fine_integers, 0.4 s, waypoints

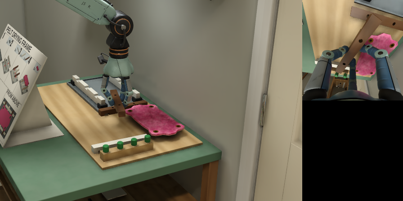R 614 -110 95, 0 -1 -100, 95 -31 0, 33, tips 0 -21 150, 23 14 148, -23 14 148. Base. Camera -69 -1434 732, 48 79 -39, 86 -51 3
61438,-10984,9466,25357,18492,-104,3340,0,-2051,14977,2287,1387,14762,-2314,1361,14754,0,0,0

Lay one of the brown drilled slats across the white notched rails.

64267,-4602,9658,29254,11924,-102,1858,0,-1575,14840,2200,1024,14704,-2215,1052,14716,-19,-27,0
